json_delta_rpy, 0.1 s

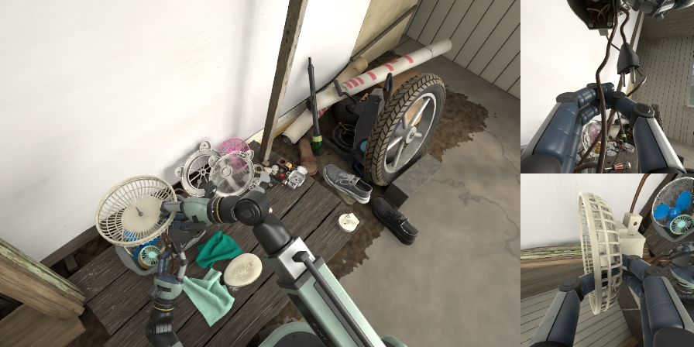R 638 -33 613, 70 55 -46, -35 -30 -89, 0, tips 0 7 138, 12 19 149, -12 17 149. L 632 -39 409, 49 -69 53, -86 -45 22, 0, tips 0 -6 137, 12 2 141, -12 4 140. Camera 250 83 1340, 36 -43 -82, -68 -72 8

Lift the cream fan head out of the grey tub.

{"left": {"grip": 0.16, "index": {"index_x": 0.0, "index_y": -1.3, "index_z": -0.3}, "middle": {"middle_x": 0.0, "middle_y": -2.1, "middle_z": 0.0}}}
